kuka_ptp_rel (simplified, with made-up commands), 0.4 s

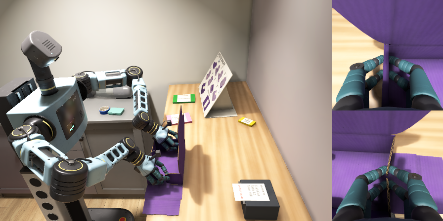R joints 92 42 -115 122 -144 67 6, 496 -117 880, 63 3 -78, 4 -100 0, 0, tips 19 -5 130, 19 7 130, -19 6 130, -19 -6 130. L joints 85 35 -110 113 -154 70 7, 542 96 884, 73 -1 -68, -2 -100 -1, 3, tips 19 8 127, 19 -12 130, -19 -12 130, -19 8 126. Torso joints 684. Base. Camera 643 -847 1643, -13 85 -51, 99 9 -9

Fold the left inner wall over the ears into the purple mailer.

R: PTP_REL {A1 0.00, A2 -0.04, A3 -0.02, A4 0.22, A5 -0.15, A6 0.23, A7 0.19}
L: PTP_REL {A1 3.64, A2 -0.22, A3 3.18, A4 -0.80, A5 12.99, A6 0.64, A7 -6.94}
L: GRIP(7.1)
L: SET_thumb({thumb_x 0.0, thumb_y 6.6, thumb_z 2.0})
L: SET_index({index_x 0.0, index_y -11.1, index_z 4.0})
L: SET_middle({middle_x 0.0, middle_y -10.1, middle_z 4.5})
L: SET_ring({ring_x 0.0, ring_y 8.6, ring_z 3.1})
SET_base({forward 0.0, left -0.1, turn_left -0.05})
